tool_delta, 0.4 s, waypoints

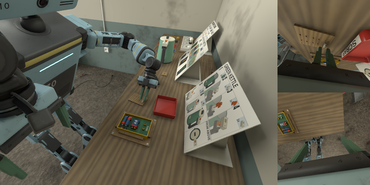R -191 275 156, 1 100 0, -31 1 -95, 110. L 44 524 602, -25 81 -54, 90 -1 -44, 15. Base. Camera 560, 2 63 78, 100 -4 0

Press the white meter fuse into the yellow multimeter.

R500499499499499500500 L507500510500500500500 B500500500
